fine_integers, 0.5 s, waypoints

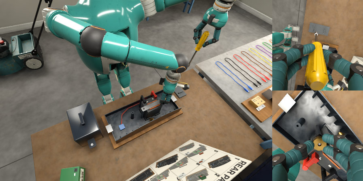R 477 103 155, 3 -2 -100, 77 -64 3, 14, tips 0 -14 144, 12 16 146, -12 16 146. L 391 317 365, 0 0 -100, 99 16 0, 13, tips 0 16 145, 12 -12 145, -12 -16 146. Base. Camera 706 -221 742, -47 30 -83, 47 88 6
47684,10262,15458,28198,13176,266,1353,0,-1440,14433,1151,1596,14604,-1151,1650,14633,39060,31739,36464,20303,23968,-43,1311,0,1593,14477,1152,-1218,14478,-1151,-1640,14554,0,0,0

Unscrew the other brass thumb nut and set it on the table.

47551,10060,15590,15954,26840,408,20,0,-53,13837,1152,331,14146,-1151,297,14132,39047,31750,36473,20306,23967,-46,0,0,-502,13481,1152,71,13888,-1151,458,13650,2,0,2
